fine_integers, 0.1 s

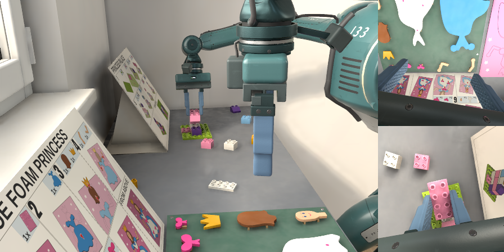R 517 -336 90, -6 27 -96, 97 23 0, 31. L 287 383 269, 0 0 -100, 0 100 0, 110. Base. Camera 281 865 461, 20 -93 -32, -98 -19 -4
51723,-33562,9042,-18075,-22778,-2610,3062,28723,38348,26891,8,31407,-5,11000,0,0,0

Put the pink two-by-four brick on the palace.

52228,-36488,8564,-17607,-23197,-2409,0,28699,38351,26891,6,31418,-6,11000,-8,-24,0
